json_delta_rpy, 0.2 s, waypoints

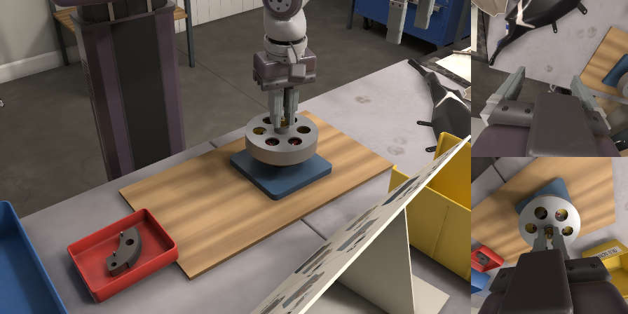R 437 57 121, 1 0 -100, 26 96 0, 16. L 403 400 193, 1 1 -100, 18 -98 -1, 94. Base. Camera 1022 -412 596, -68 42 -60, 54 84 -2

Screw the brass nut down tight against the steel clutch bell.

{"right": {"position": {"x": 0.6, "y": 0.0, "z": 0.1}, "rotation": {"roll": -0.1, "pitch": 0.1, "yaw": -3.2}, "grip": 0.00}, "left": {"position": {"x": 0.1, "y": 0.1, "z": -0.1}}, "base": {"forward": 0.0, "left": 0.1, "turn_left": 0.0}}
